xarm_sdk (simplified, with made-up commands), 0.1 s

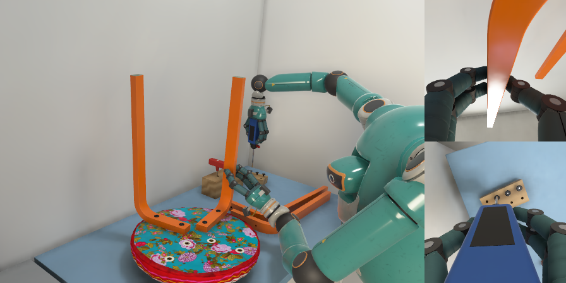R 418 -614 185, 0 -3 -100, -76 65 -2, 36, tips 0 -25 145, 12 27 146, -12 28 147. L 464 -137 211, 80 -32 50, 36 93 2, 13, tips 0 17 145, 12 -13 146, -12 -14 146. Base. Camera 364 1021 663, 14 -95 -30, -98 -16 7
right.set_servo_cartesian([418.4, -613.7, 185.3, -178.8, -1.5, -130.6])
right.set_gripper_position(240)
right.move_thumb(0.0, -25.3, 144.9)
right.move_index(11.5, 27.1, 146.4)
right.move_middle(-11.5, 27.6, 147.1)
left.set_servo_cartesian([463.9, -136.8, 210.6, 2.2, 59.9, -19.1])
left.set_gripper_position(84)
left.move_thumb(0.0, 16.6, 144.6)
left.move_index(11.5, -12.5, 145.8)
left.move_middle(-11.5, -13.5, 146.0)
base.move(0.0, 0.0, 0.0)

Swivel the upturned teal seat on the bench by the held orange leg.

right.set_servo_cartesian([418.8, -612.8, 187.4, -178.8, -1.5, -130.6])
right.set_gripper_position(138)
right.move_thumb(0.0, 3.8, 132.2)
right.move_index(11.5, 3.6, 138.8)
right.move_middle(-11.5, 3.6, 138.9)
left.set_servo_cartesian([493.3, -129.5, 210.5, 2.2, 60.0, -16.1])
left.set_gripper_position(3)
left.move_thumb(0.0, -6.2, 134.7)
left.move_index(11.5, 12.6, 132.1)
left.move_middle(-11.5, 13.5, 131.0)
base.move(0.1, -0.1, 0.0)
